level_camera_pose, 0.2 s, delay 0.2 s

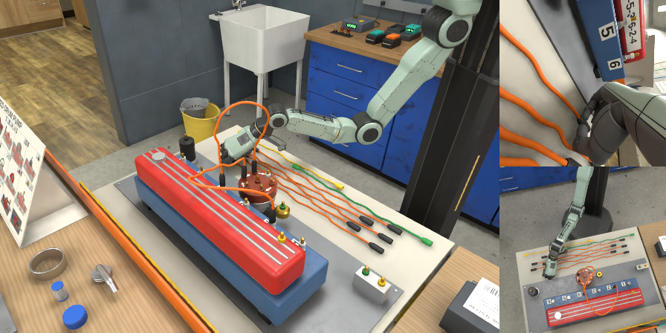R -77 814 1147, -33 83 44, -81 0 -59, 3, tips 23 39 127, 25 70 131, 8 53 87, -14 48 77. Base. Camera 1618, 0 59 81, 100 1 0
R481704537467583544419500441003t500500500i500500500m500500500r500500500 B500500500

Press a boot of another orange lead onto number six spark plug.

R480689535469587539416495445000t503522489i505476484m500500494r500500495
